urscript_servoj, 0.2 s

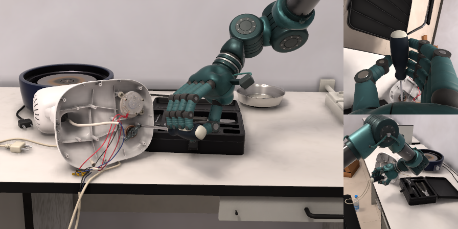R joints -15 53 87 -69 47 -53, 454 361 128, -55 52 -65, -23 66 72, 24, tips 0 -23 145, 35 19 147, 12 20 146, -12 18 146, -35 16 146. Camera -571 403 510, 94 -1 -33, 0 -100 2
servoj([-0.2613, 0.9241, 1.5266, -1.2031, 0.8121, -0.9258])
rq_move(207)
set_thumb([0.000, -0.023, 0.145])
set_index([0.035, 0.019, 0.147])
set_middle([0.012, 0.020, 0.146])
set_ring([-0.012, 0.018, 0.146])
set_little([-0.035, 0.016, 0.146])

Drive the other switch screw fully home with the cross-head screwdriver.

servoj([-0.2579, 0.9268, 1.5259, -1.2093, 0.8080, -0.9262])
rq_move(236)
set_thumb([0.000, 0.004, 0.132])
set_index([0.035, 0.006, 0.142])
set_middle([0.012, 0.006, 0.141])
set_ring([-0.012, 0.008, 0.143])
set_little([-0.035, 0.004, 0.142])
